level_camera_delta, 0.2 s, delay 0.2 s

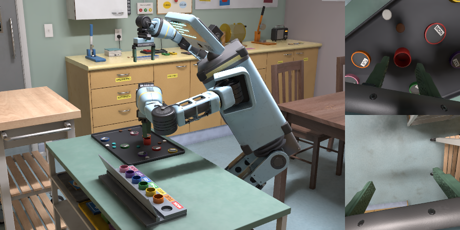R -164 368 2291, -1 100 0, -80 -1 -60, 110. L -122 640 1792, 0 100 0, -24 0 -97, 50. Base. Camera 702, 0 29 96, 100 0 0

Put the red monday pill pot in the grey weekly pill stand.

R500500500 L500508500500500500500
